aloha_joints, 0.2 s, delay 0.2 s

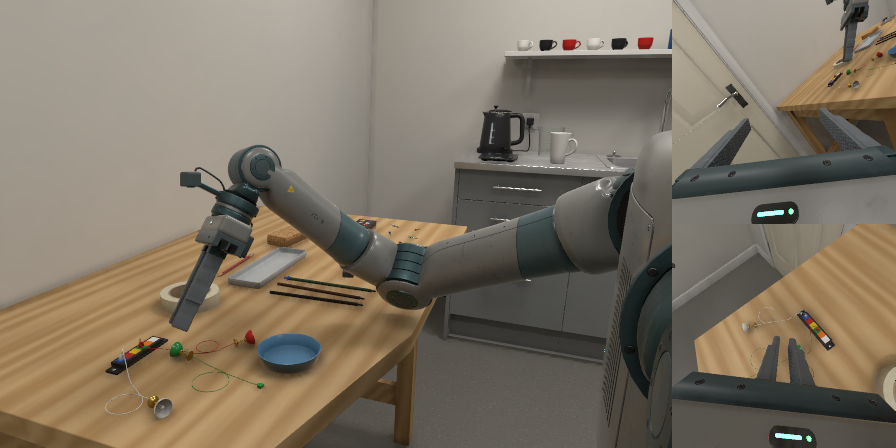R joints 58 19 -33 94 -112 99 3, 687 -49 75, 16 54 -83, 78 -59 -23, 17. L joints 2 22 31 132 73 -64 128, 566 346 116, 87 -48 -7, -46 -77 -43, 128. Torso joints 568. Camera 173 477 409, 43 -87 -25, -90 -44 1
[0.031, 0.379, 0.538, 2.297, 1.275, -1.123, 2.236, 1.00, 1.010, 0.328, -0.579, 1.639, -1.950, 1.725, 0.046, 0.13, 0.568]

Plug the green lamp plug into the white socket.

[0.031, 0.379, 0.538, 2.297, 1.274, -1.124, 2.237, 1.00, 1.137, 0.391, -0.846, 1.832, -1.905, 1.833, 0.755, 0.13, 0.568]
